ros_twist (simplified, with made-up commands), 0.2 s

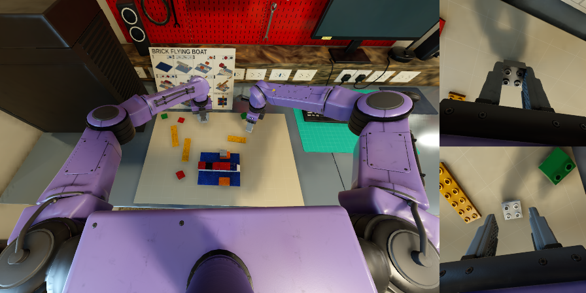R 553 -170 59, -1 0 -100, 90 -43 -1, 48. L 600 73 53, 1 0 -100, 15 -99 0, 31. Base. Head -1 63. Camera 114 -1 684, 45 -1 -89, -2 -100 0

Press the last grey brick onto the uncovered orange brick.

right_twist: {linear: {x: 0.000, y: 0.000, z: 0.000}, angular: {x: 0.00, y: 0.00, z: 0.00}}
right_gripper: {position: 0.048}
left_twist: {linear: {x: -0.210, y: -0.059, z: 0.047}, angular: {x: 0.00, y: 0.01, z: -0.16}}
left_gripper: {position: 0.000}
cmd_vel: {linear: {x: 0.000, y: 0.000}, angular: {z: 0.00}}
head: {pan: 0.00, tilt: 0.00}
